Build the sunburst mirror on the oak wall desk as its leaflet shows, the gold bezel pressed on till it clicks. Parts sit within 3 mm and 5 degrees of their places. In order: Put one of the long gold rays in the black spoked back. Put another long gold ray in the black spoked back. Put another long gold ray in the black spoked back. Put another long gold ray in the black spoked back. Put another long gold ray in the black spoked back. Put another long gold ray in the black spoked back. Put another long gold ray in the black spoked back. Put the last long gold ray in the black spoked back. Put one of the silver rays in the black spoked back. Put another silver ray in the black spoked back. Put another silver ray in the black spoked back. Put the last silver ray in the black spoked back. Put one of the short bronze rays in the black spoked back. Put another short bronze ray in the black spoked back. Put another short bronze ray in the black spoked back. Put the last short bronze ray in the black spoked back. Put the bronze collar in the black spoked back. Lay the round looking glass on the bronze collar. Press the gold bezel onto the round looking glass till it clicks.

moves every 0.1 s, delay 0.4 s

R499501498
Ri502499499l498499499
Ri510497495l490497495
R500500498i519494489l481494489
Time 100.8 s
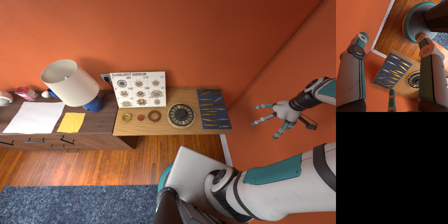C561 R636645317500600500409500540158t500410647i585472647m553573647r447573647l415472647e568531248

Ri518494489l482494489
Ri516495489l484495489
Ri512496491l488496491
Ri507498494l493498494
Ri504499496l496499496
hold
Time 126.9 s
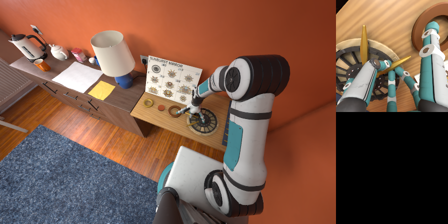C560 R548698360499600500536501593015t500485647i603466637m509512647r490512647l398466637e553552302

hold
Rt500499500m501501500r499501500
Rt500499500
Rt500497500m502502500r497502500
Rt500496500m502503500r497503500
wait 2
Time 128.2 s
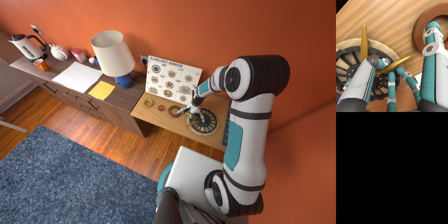C560 R548698360499600500536501593025t500479647i604466637m512516647r487516647l398466637e553552302

R517491488500502500500i507498494l492498494
R530496481500504500500t500500499i507498494l493498494
R543498473500505500500l495499496
R553499467500505499500i503499497
R558499463500506499500
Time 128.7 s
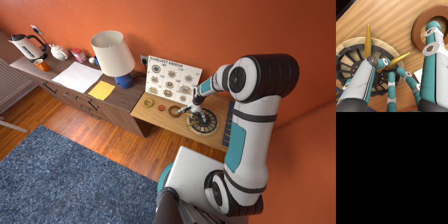C560 R549694360498600500536500593025t500479647i605466636m512516647r487516647l395465636e554549299

R559499462500507499500
R559499462500507499500
R559500462499506499500
R559500463499506499500
R557500464499506499500
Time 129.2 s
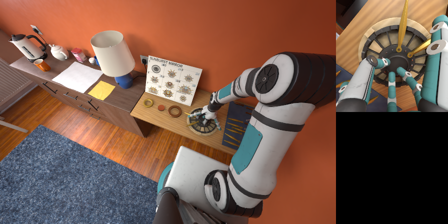C560 R574693345498600501544500590025t500479646i612464630m512516647r488516647l387464629e566544291

R549505469499506499500
R539511475500505498500
R525512484
R512509492499501499500
R504504497
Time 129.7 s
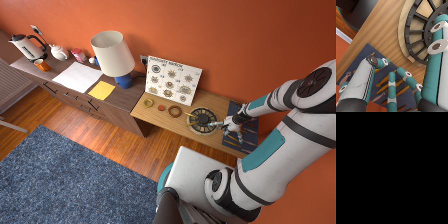C560 R606693325498600500555501583025t500479646i612464629m512516647r488516647l388464629e581541282

R501501499
hold
hold
hold
hold
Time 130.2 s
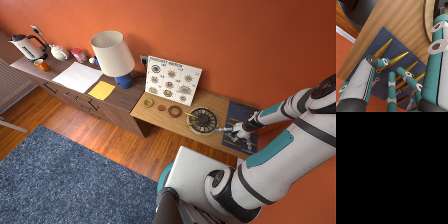C560 R617698317499600500559501581025t500479646i612464629m512516647r488516647l388464629e589544282

R500499500
hold
hold
hold
R499503499
R499507499501500500500
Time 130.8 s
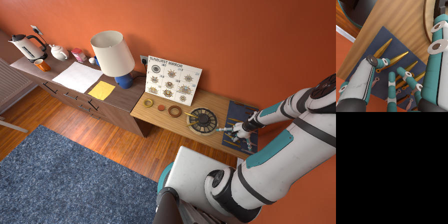C560 R618698318500600500559500581025t500479646i612464629m512516647r488516647l388464629e589544282

R500509499
R500510498
R500508499
R500505499
hold
hold
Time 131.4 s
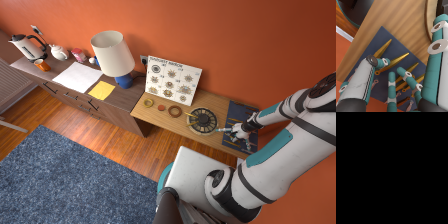C560 R617701318500600500559500581025t500479646i612464629m512516647r488516647l388464629e591546284

Rt500501501m499498500r502498500
Rt500504501m497495500r503495500
Rt500505500r504495500
Rt500506499m497496499
Rt500504498i499500501m497497498r503496497l501500501
Rt500504498i496501504r503496497l504501504
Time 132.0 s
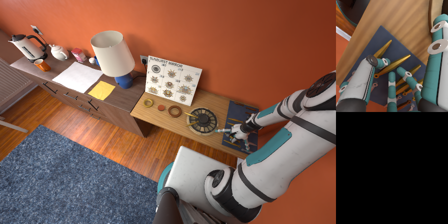C560 R617704318500600500559500581025t500479646i612464629m512516647r488516647l388464629e592548285

Ri494502505m498496498l505501504
Ri494502505r502497499
Rl503501502
R500500499i495502503l504502503
Rl505502504
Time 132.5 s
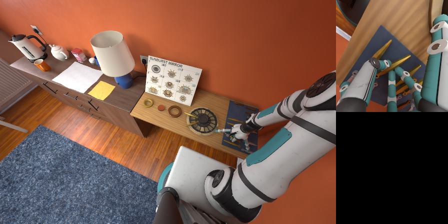C560 R617704318500600500559500581015t500484646i612464630m509512647r491512647l388464630e592548286

R500499499
R500492499
R500483499
R499476499500501500500
R499474501500503500500
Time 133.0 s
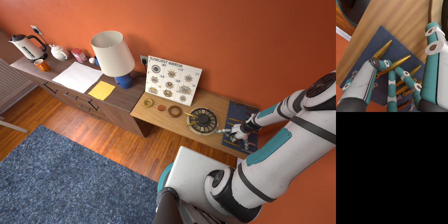C560 R617704318500600500559500581014t500484646i602467637m509512647r491512647l396466636e592548286

R496483507500510500500
R492494513500519500500
R488499521500530500500
R486499526500537500500
R484500527500540500500
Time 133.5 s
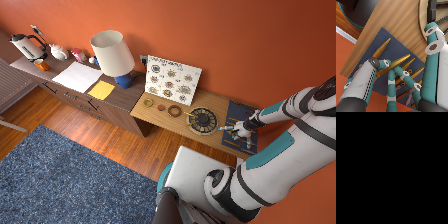C560 R617694318500600500561500579014t500484647i602467637m509512647r491512647l398467638e587542280

R483499527501542500500
R483499528501542500500t500504498i500500501m499496498r500498499l501500500
R483499528501542501500
R483499529501543501500
R483499529501543500500
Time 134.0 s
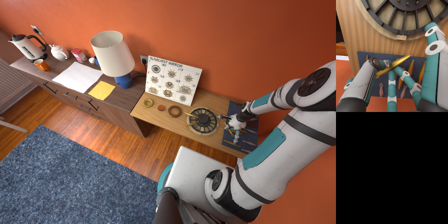C560 R609693331501600500597499525014t500484647i602467637m509512647r491512647l398467638e583543285

R483500529500544500500
R484500529500543500500
R485502526501540500500
R487504522501534500500
R492504513501521500500
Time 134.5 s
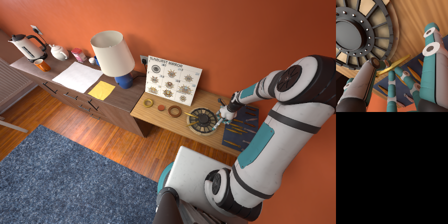C560 R601693346501600500588499453015t500484646i602467638m509511646r491512647l399467638e578547292

R497504505501510500500
R499501501
R500500500500501501500
R500499499
hold
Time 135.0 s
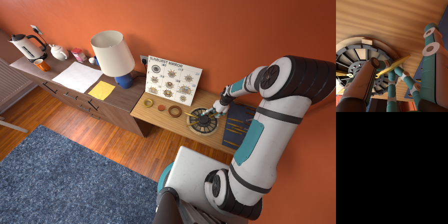C560 R593695359501600500540499408015t500484646i602467638m509511646r491512647l399467638e575551299

hold
hold
hold
R501499498
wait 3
R500501499500500499500
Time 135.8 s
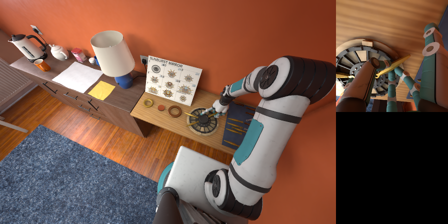C560 R593696360500600500538500407015t500484646i602467638m509511646r491512647l399467638e575552300

R501503499
R501505499
R501506499
R500504500501500500500
R500502500
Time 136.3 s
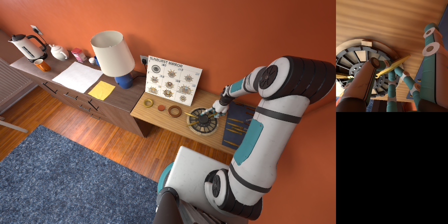C560 R593696360501600500538499407015t500484646i602467638m509511646r491512647l399467638e575552300

hold
hold
Rm500497499l501500501
Rt500501500m500499500r500499500l500500501
Rt500499500m500501500r500501500l501500500
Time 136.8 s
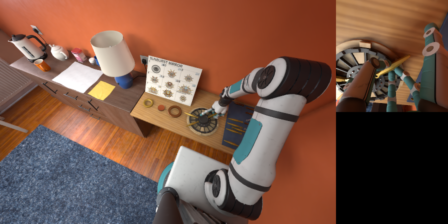C560 R593699360501600500538500407015t500484646i602467638m509511646r491512647l398467637e575554302

Rr499501500l500500499
Rt500499500m501501500l501500500
Rt500499500r499501500
Rt500496500m503503500r498503500
Rt500495500m503504500r498503500
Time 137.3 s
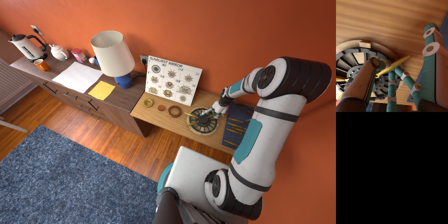C560 R593699360500600500538500407016t500484647i602467638m509512647r491513647l397467638e575554302

Rt500495500m502503500
Rm501501500
Rt500498500
Rt500501500
hold
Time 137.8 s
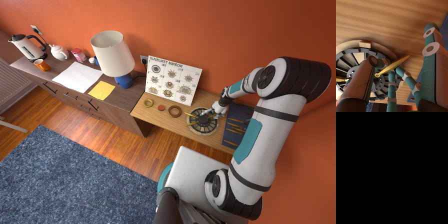C560 R593699360501600500538500407023t500479646i602467638m511515646r489516647l397467637e575554302

hold
R501495498l501501501
R502490498
R509486497500504499500t500501500i502499498l498499499
R519486495500510500500i506498495m500501500l494498495
R539491490500520500500i508497493l493497494
R558497486500529500500i508497494l493498495
R567505485500533500500i506498495l496499497
